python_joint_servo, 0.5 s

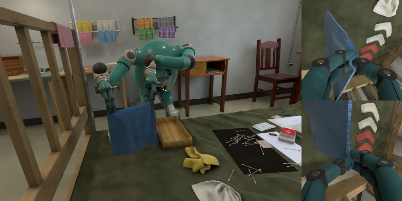R joints 64 48 17 93 45 -88 -6, 686 -402 311, 66 13 -74, 73 16 67, 0, tips 0 -7 146, 12 3 147, -12 4 147. L joints 119 8 -59 60 42 -81 -89, 646 -200 310, 54 -16 -83, 81 35 47, 0, tips 0 5 145, 12 0 145, -12 -2 147. Torso joints 239. Base. Camera 1448 -365 597, -93 19 -32, 22 97 -6
right.servo_j([1.112, 0.843, 0.297, 1.622, 0.779, -1.528, -0.098])
right.gripper.move(0.000)
right.move_thumb(0.000, -0.007, 0.146)
right.move_index(0.012, 0.003, 0.147)
right.move_middle(-0.012, 0.004, 0.147)
left.servo_j([2.071, 0.135, -1.032, 1.039, 0.739, -1.418, -1.550])
left.gripper.move(0.000)
left.move_thumb(0.000, 0.005, 0.145)
left.move_index(0.012, 0.000, 0.145)
left.move_middle(-0.012, -0.002, 0.147)
torso.move(0.239)
base.move(0.000, 0.000, 0.000)

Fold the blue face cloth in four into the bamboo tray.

right.servo_j([1.114, 0.905, 0.296, 1.671, 0.829, -1.522, -0.052])
right.move_thumb(0.000, 0.023, 0.125)
right.move_index(0.012, -0.020, 0.133)
right.move_middle(-0.012, -0.022, 0.132)
left.servo_j([2.087, 0.145, -0.991, 1.104, 0.687, -1.478, -1.542])
left.move_thumb(0.000, -0.022, 0.127)
left.move_index(0.012, 0.020, 0.133)
left.move_middle(-0.012, 0.023, 0.132)
torso.move(0.191)
